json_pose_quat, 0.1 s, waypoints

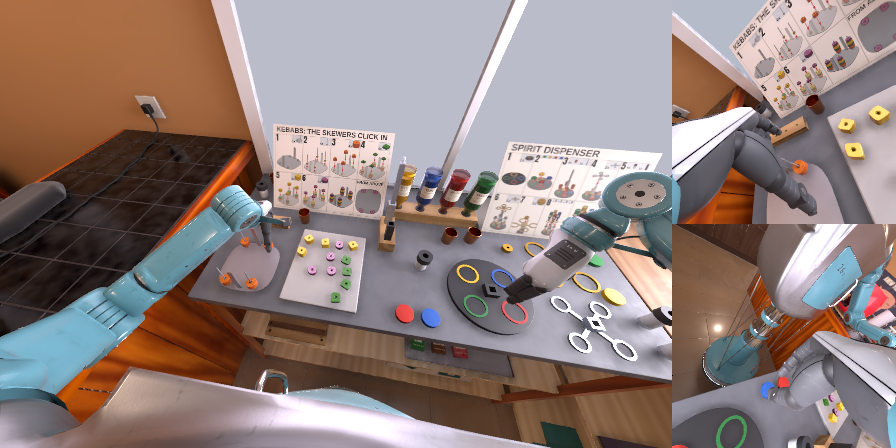R 347 -313 202, 0 0 -100, -59 81 0, 10, tips 15 29 124, 16 65 125, 6 44 74. L 485 259 127, 0 0 -100, -96 -29 0, 71, tips 15 12 123, 15 -105 124, 6 -43 75. Base. Head 9 49. Camera 111 12 621, 65 10 -75, 15 -99 0
{"right": {"position": [0.347, -0.313, 0.202], "rotation": [0.000, -0.310, 0.951, -0.001], "gripper": 0.010, "thumb": [0.015, 0.029, 0.124], "index": [0.016, 0.065, 0.125], "middle": [0.006, 0.044, 0.074]}, "left": {"position": [0.485, 0.259, 0.127], "rotation": [0.001, 0.804, -0.594, -0.001], "gripper": 0.071, "thumb": [0.015, 0.012, 0.123], "index": [0.015, -0.105, 0.124], "middle": [0.006, -0.043, 0.075]}, "base": [0.000, 0.000, 0.000], "head": [0.149, 0.849]}

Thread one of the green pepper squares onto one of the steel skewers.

{"right": {"thumb": [0.014, 0.029, 0.125], "index": [0.015, 0.065, 0.126], "middle": [0.006, 0.044, 0.075]}, "left": {"position": [0.479, 0.249, 0.106], "rotation": [0.000, 0.806, -0.592, -0.001], "gripper": 0.050, "thumb": [0.015, -0.004, 0.123], "index": [0.014, -0.093, 0.125], "middle": [0.006, -0.043, 0.074]}, "head": [0.164, 0.853]}
